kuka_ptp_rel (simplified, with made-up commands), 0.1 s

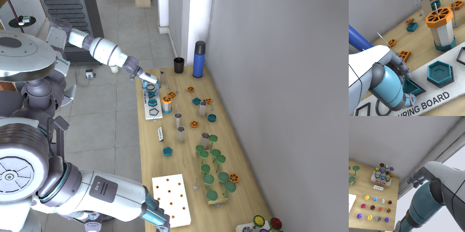R joints 126 90 -49 121 -87 113 -137, 406 -500 1447, 0 0 -100, 96 -27 0, 119, tips 21 -14 152, 30 130 154, 6 130 155. L joints 105 100 -113 118 52 -32 40, 502 552 883, 1 -2 -100, -100 -2 0, 37, tips 22 -27 153, 34 -84 154, 9 -84 154. Torso joints 500. Base. Camera 473 -688 1931, 10 68 -72, 99 -15 0

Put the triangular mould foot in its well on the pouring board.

L: PTP_REL {A1 -0.06, A2 -0.07, A3 -0.12, A4 -0.03, A5 -0.28, A6 0.13, A7 0.26}
L: GRIP(61.1)
L: SET_thumb({thumb_x 0.0, thumb_y 3.8, thumb_z 0.0})
L: SET_index({index_x -0.3, index_y -5.5, index_z -0.2})
L: SET_middle({middle_x 0.0, middle_y -6.2, middle_z -0.2})
